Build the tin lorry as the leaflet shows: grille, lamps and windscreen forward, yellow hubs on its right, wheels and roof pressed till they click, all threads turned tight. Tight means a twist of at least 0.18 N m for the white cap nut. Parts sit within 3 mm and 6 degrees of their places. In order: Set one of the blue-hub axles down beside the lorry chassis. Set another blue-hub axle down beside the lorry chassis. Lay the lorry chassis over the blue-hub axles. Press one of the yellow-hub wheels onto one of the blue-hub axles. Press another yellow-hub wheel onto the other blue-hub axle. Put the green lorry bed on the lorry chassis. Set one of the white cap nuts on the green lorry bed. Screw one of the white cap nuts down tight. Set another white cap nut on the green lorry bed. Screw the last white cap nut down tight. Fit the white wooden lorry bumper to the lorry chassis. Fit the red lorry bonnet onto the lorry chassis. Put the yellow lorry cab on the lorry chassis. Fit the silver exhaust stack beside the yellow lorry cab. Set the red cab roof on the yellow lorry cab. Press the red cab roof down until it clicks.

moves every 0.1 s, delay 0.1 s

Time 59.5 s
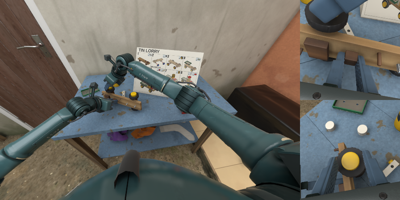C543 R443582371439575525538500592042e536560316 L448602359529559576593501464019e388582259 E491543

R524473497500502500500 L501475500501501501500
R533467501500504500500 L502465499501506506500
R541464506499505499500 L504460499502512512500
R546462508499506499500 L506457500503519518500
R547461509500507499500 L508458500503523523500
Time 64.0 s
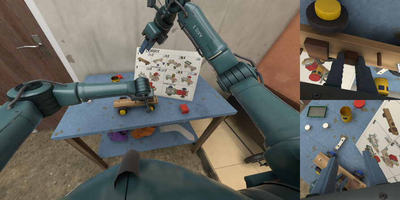C543 R495537378449577538559499581042e570542321 L489601362492581558401501485019e425546302 E491543

L500499500
hold
L500499500
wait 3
L500500500500500500516
hold
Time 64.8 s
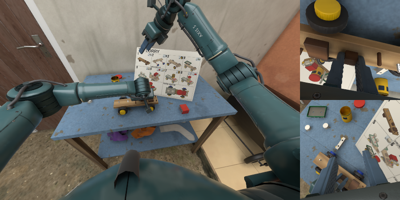C543 R495537378449577538559499581042e570542321 L489601362492581557401501485019e425546302 E491543

hold
hold
L500499498
L501490493
L501481488500500499540
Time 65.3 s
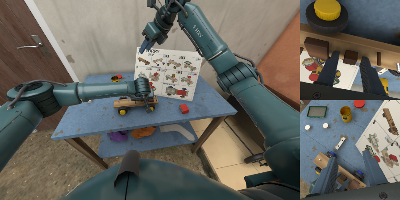C543 R495537378449577538559499581042e570542321 L489600361492581557401501485035e425546302 E491543

L498475483499498499540
L491474482499495497540
L473484485498487491540
L452496489496479485537
L440503492495475482500
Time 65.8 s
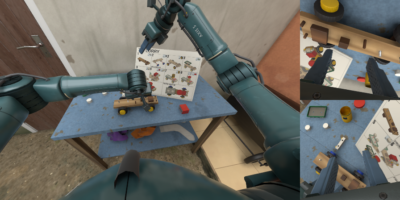C543 R495537378449577538559499581042e570542321 L483589353492583556404508475062e417541300 E491543

L437504492494473481500
L437505492494472481500
L437505493495472481500
L437505493495472481500
L438504492495473481500
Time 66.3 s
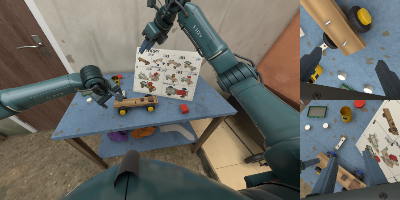C543 R495537378449577538559499581042e570542321 L449591349498590544437533430090e389547281 E491543

L438504493495473481500
L438504493494472481500
L438504493494472481500
L437503494495473481500
L438503494495473481500
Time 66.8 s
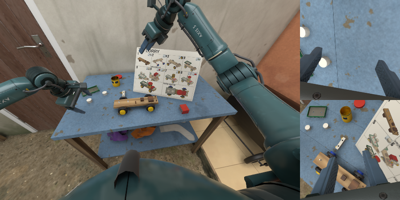C543 R495537378449577538559499581042e570542321 L414593344511592537496537407090e373548258 E491543

L438504494495472481500
L437504494495472481500
L437503494495473481500
L439503494495474482500
L443503495496475483500
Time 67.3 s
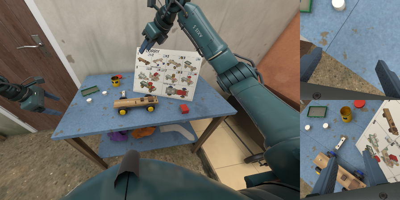C543 R495537378449577538559499581042e570542321 L379595341526589538556519419090e369548245 E491543

L456502497497480487500
L470502497497486492500
L485501499498493496500
hold
hold
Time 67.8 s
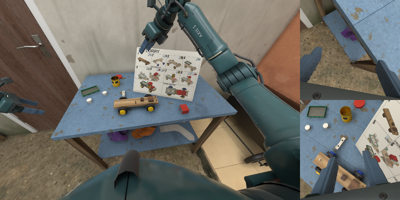C543 R495537378449577538559499581042e570542321 L358596339532585542581499441090e370549247 E491543

hold
B501500499
B505502490
L500500500 B513504475
B521507458
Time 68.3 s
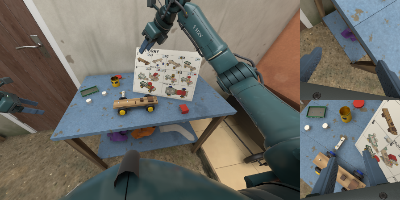C543 R495537378449577538559499581042e570542322 L358596339532585542581499441090e370549247 E491543

B528509445
B532509439
B532509439
B529508445
B523507455
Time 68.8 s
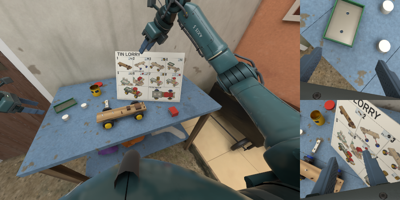C543 R495537378449577538559499581042e570542321 L358596339532585542581499441090e370549246 E491543

B514505471
B505502488
hold
hold
hold
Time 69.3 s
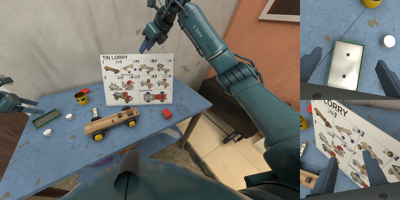C543 R495537378449577538559499581042e570542321 L358596339532585542581499441090e370549247 E491543

hold
hold
E502500
E519501
E546501
E571502
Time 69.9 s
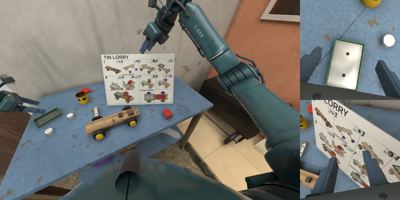C543 R498537378450577539561499580042e572542320 L360596342533585541579499439090e370549249 E492543

E578502
E563502
hold
hold
hold
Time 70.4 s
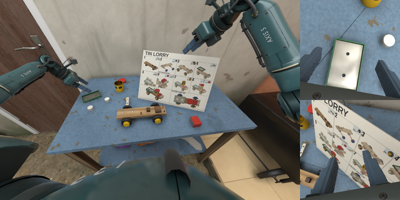C544 R547537371466577554584499555042e597541291 L405596382545585528555499416090e384548292 E512544

hold
hold
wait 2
L502509501
L505518502500499500500
L506524503
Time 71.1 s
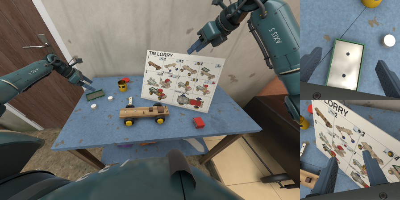C544 R550537370466577554585499553042e598541290 L408597384545585528553499415090e385549295 E513544

L507525504501499500500
L507523504
L508519504
L507516504
L506514504
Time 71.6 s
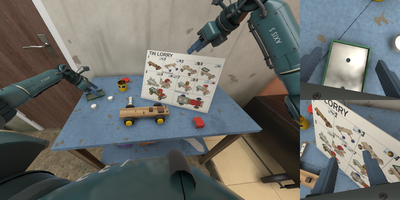C544 R550537370467577554585499553042e599541290 L412609386545585529554500416090e387554296 E513544

L503508502
hold
hold
L500499500500500500472
hold
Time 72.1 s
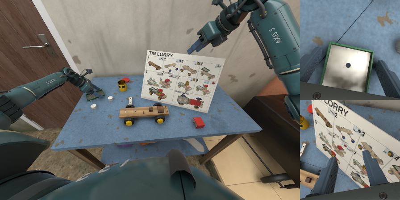C544 R550537370467577554585499553042e599541290 L414613387545585529554500416090e389555298 E513544

hold
L500500500
hold
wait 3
L501490500
L502478499500501500500
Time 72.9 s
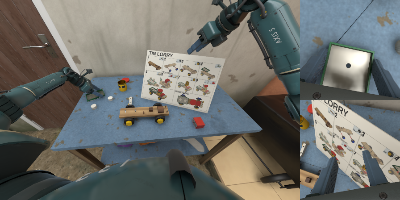C544 R550537370466577554585499553042e599541290 L414613387545585529554500416073e389555298 E513544

L507466493500503500500
L514460485500506500500
L525462476500509500500
L534469468500511500500
L540483462499511499500
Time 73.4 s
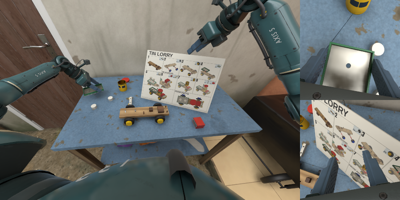C544 R550537370466577554585499553042e599541290 L421596381547585525547501412073e384549293 E513544

L543495458499511499500
L545500457499511499500
L545500457500510499500
L545501457500510500500
L545501457499510500500
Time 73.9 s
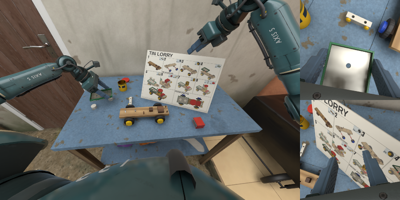C544 R550537370466577554585499553042e599541290 L444591359551585515528501404073e379546286 E513544

L543501459499510499500
L539502462500510499500e503500505
L530502471500507500500
L520501481500505500500
L510501490
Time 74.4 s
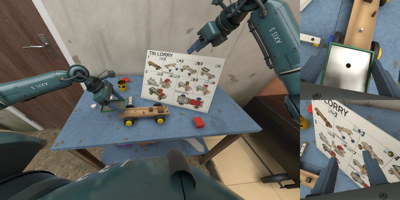C544 R550537370467577554585499553042e598541290 L466592338552585507512501401073e379546287 E513544

L503501497
hold
hold
L509501502
L519501503
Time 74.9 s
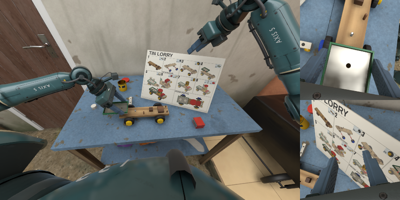C544 R550537370467577554585499553042e599541290 L469592336553585505509500400073e380547287 E513544

L526502503
L528502504500500500500
L525502504
L520502503
L511504501
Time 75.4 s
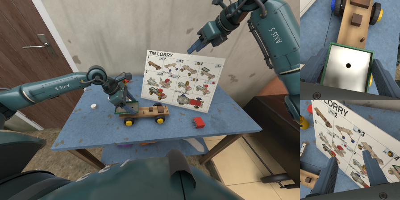C544 R550537370467577554585499553042e598541290 L482593337553585505509500400073e388552297 E513544

L503507500
hold
hold
hold
L500501500
L499503500499501500500
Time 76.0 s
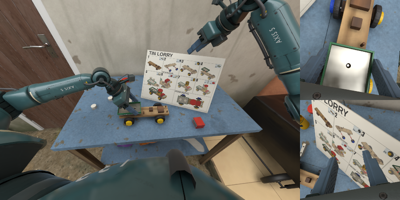C544 R550537370466577554585499553042e598541290 L484595338553585505509500400073e390553299 E513544

L499505500
L500505500
L501504500
L500504500
L500505500
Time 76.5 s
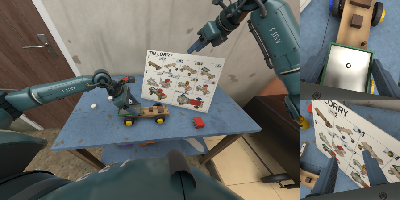C544 R550537370466577554585499553042e598541290 L484598338553585504508499400073e390554299 E513544

L500505500
L500505500
L500505500
L500504500
L500504500
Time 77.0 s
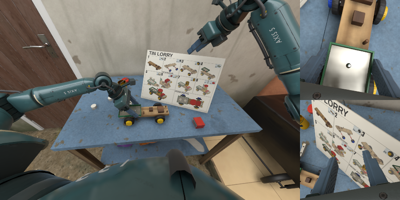C544 R550537370466577554585499553042e598541290 L484600338553585504508499400073e390555299 E513544

L500504500
L500500500
hold
L500500500
hold
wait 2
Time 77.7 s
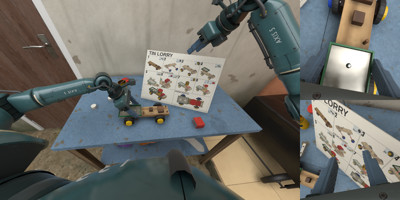C544 R550537370466577554585499553042e599541290 L484600338553585504508499400073e390555299 E513544

L500500499500500500513
hold
hold
hold
R498503499500498500514 L498498500
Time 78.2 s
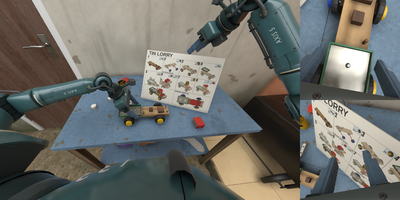C544 R550537370467577554585499553042e598541290 L484600337553585504508499400086e390555299 E513544

R494511494500493500500 L494490500
R488521488500487500500 L489481500500499500460
R480533481499480500500 L484477502499498501500
R474543476499474499500 L478480508498493503500
R473548474499471499500 L469490521495484508500
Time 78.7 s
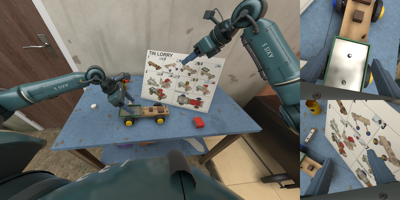C544 R543548363455578544569499572056e600548288 L478592338552586505511499401068e387552297 E513544

R473549472499470500500 L462500531492476512500
R473549471499469500500 L457505537490471514500
R473549472499470500500 L455506539490469515500
R475546473499471500500 L454506539490468515500
R478541475500474499500 L454505538490469515500
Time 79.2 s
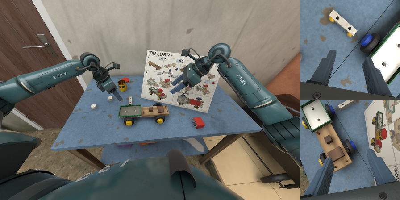C544 R528575348439578512518500598056e598564285 L456592356526596509559492420046e388548298 E513544

R484531481500480499500e488515500 L458504534491471514500
R490520488500487500500 L464504529493475513500
R496509495500494500500 L473503522495482510500
L483502514497488506500
R500500500 L492501506
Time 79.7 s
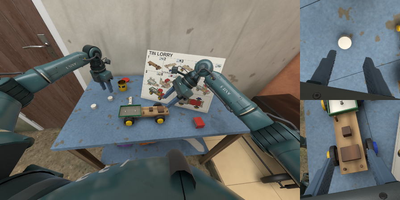C544 R521588341439579495491500600056e593571284 L436594372502600501590499456046e396547307 E513544

L498500501500499501500
hold
L501500500
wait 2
L501500501
hold
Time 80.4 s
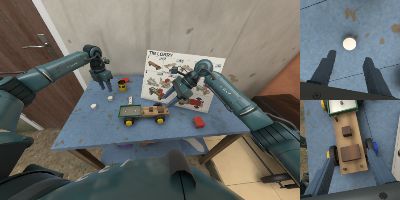C544 R521588341439579495492500600056e593571284 L435594373500600500591500458046e398547308 E513544

hold
L499509500
L499518500
L499523501
L500525501
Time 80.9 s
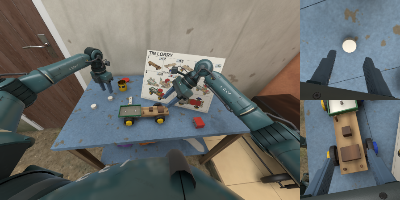C544 R521588341439579495492500600056e593571284 L435598373500600500591500458046e398548308 E513544

L500523500e501505500
L499520500e501502501
L500517500500500500500e502505501
L500515500e502505501
L500509500e501504500
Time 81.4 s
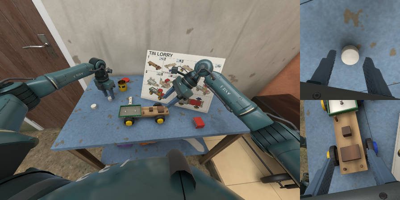C544 R521588341439579495492500600056e593571284 L435610373500600500591500458046e398552308 E513544

L500502500500500500500e500500500
hold
L500500500500500500472
hold
hold
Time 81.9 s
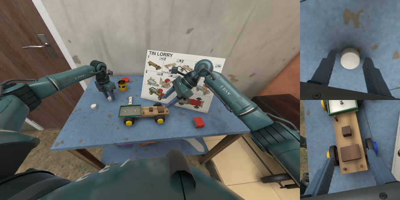C544 R521588341439579495492500600056e593571284 L435613373500600500591500458041e399552308 E513544

hold
hold
hold
R496509499
R492517498499501500500
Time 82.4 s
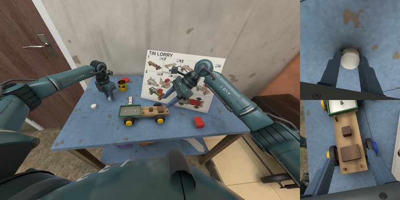C544 R521588341439579495492500600056e593571284 L435613373500600500591500458029e399552308 E513544

R489520498
R489519499
R490518499
R491515499
R495508499
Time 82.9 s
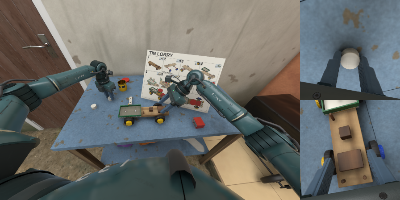C544 R515598340439579495492501600056e591575283 L435613373500600500591500458029e399552308 E513544

hold
R500500500
R500500500500500500482
hold
hold
hold
